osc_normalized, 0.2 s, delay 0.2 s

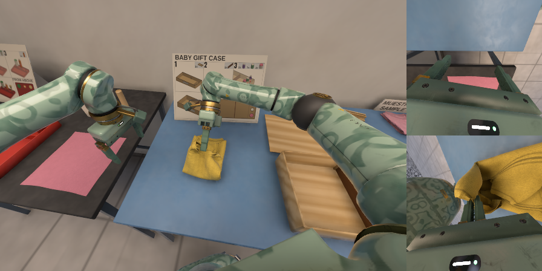R 459 -119 100, -60 35 -72, 62 -36 -70, 4. L 513 114 133, 0 0 -100, -78 63 -1, 101. Base. Head -18 48. Camera 173 -24 495, 64 -21 -74, -31 -95 0

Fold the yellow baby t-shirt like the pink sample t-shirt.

[0.078, -0.046, -0.050, 0.000, 0.000, 0.000, 1.00, 0.000, 0.000, 0.000, 0.000, 0.000, 0.000, -0.83, 0.000, 0.000, 0.000, 0.000, 0.000]
